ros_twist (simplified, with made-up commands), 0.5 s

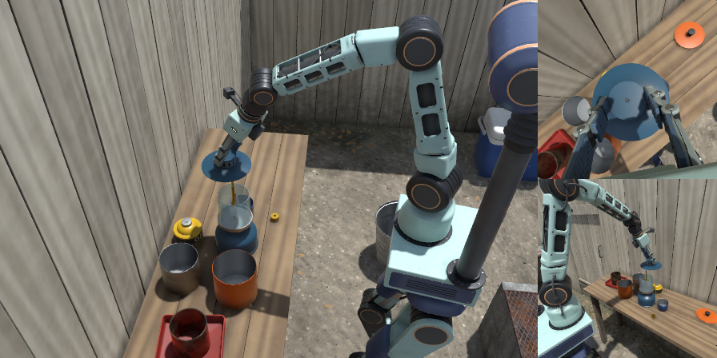R 574 -19 351, 43 -13 -90, -29 -96 0, 56. Base. Camera 147 981 1236, 22 -71 -67, -96 -29 -1

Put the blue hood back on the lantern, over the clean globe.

twist: {linear: {x: -0.037, y: 0.031, z: -0.110}, angular: {x: 0.01, y: 0.01, z: 0.04}}
gripper: {position: 0.050}
cmd_vel: {linear: {x: 0.000, y: 0.000}, angular: {z: 0.000}}
